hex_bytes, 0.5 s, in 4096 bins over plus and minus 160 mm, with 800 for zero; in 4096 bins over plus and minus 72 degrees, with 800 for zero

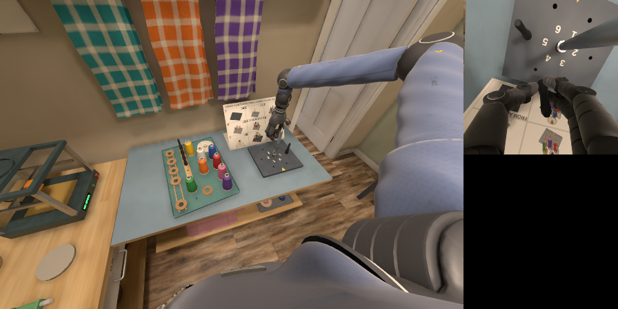R 269 650 769, 0 100 0, -85 0 -53, 6, tips 0 -15 176, 15 13 177, -15 15 178. Base. Camera 764, 0 73 68, 100 0 0

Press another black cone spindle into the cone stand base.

88F75389B7FA8007FFFFF800800800800800800800800800800800800
